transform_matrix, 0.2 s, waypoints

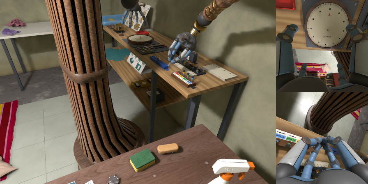R 360 -261 1012, -45 29 -84, 46 89 6, 9, tips 0 -14 179, 15 0 179, 0 15 180, -15 0 179. L 551 460 1071, 0 0 -100, 64 -77 0, 195, tips 0 110 179, 110 0 179, 0 -110 179, -110 0 179. Base. Camera -394 -981 1447, 47 69 -55, 82 -57 0
right matrix: -0.764 0.461 -0.451 0.360 0.365 0.885 0.288 -0.261 0.532 0.056 -0.845 1.012; gripper: 0.009; thumb: 0.000 -0.014 0.179; index: 0.015 0.000 0.179; middle: 0.000 0.015 0.180; ring: -0.015 0.000 0.179
left matrix: 0.768 0.640 -0.001 0.551 0.640 -0.768 0.000 0.460 -0.001 -0.001 -1.000 1.071; gripper: 0.195; thumb: 0.000 0.110 0.179; index: 0.110 0.000 0.179; middle: 0.000 -0.110 0.179; ring: -0.110 0.000 0.179
base: 0.000 0.000 0.000

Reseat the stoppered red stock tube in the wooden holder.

right matrix: -0.791 0.045 -0.610 0.343 -0.243 0.892 0.382 -0.249 0.561 0.450 -0.695 1.032; gripper: 0.000; thumb: 0.000 -0.009 0.177; index: 0.008 0.000 0.175; middle: 0.000 0.006 0.175; ring: -0.009 0.000 0.176
left matrix: 0.773 0.634 -0.003 0.551 0.634 -0.773 -0.001 0.461 -0.003 -0.001 -1.000 1.071
base: 0.000 0.000 0.001
